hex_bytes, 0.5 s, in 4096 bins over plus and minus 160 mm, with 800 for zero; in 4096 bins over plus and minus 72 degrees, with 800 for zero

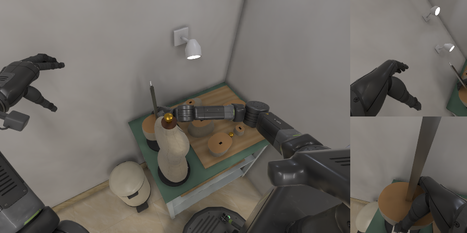R -118 766 542, -47 88 -13, -36 -6 93, 96, tips 17 -22 118, 21 110 122, 3 111 123, -13 112 119, -32 121 89. L -326 324 354, 9 82 57, -13 57 -81, 96, tips 15 12 123, 21 -106 124, 4 -106 125, -13 -107 122, -28 -104 102. Base. Camera 1640, -3 80 60, 100 3 0

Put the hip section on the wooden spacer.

7347E8972800800800000800800800800800800800800800800800800800800800800800800800800800000800800800800800800800800800800800800800800800800800800
